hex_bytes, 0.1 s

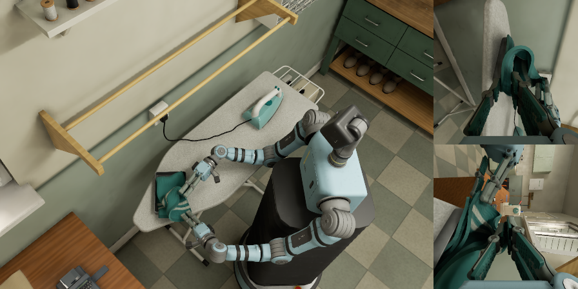R -18 1567 775, -60 17 -78, -11 -98 -14, 4. L -3 1635 690, -53 38 76, -22 -92 31, 21. Camera 2571, 6 84 54, 100 -7 0

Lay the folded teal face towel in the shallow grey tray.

800800800800800800F2D7FB7FD7F58098017FDE20
